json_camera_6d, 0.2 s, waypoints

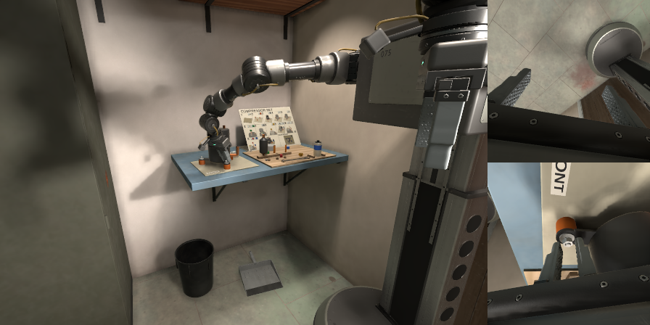R -86 -19 1122, 32 75 58, -77 -16 62, 21. L 249 -21 305, 2 96 29, 53 -26 81, 110. Base. Camera 356, -3 -96 -28
{"right": {"position": [-0.086, -0.019, 1.122], "rotation": [-0.558, 0.646, -0.520, -0.766, -0.160, 0.623], "gripper": 0.021}, "left": {"position": [0.249, -0.021, 0.305], "rotation": [-0.848, -0.134, 0.513, 0.530, -0.256, 0.809], "gripper": 0.110}, "base": [0.000, 0.000, 0.000]}

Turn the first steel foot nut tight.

{"right": {"position": [-0.086, -0.018, 1.122], "rotation": [-0.543, 0.649, -0.532, -0.780, -0.155, 0.607], "gripper": 0.020}, "left": {"position": [0.249, -0.021, 0.305], "rotation": [-0.848, -0.134, 0.513, 0.530, -0.256, 0.809], "gripper": 0.110}, "base": [0.000, 0.000, 0.000]}
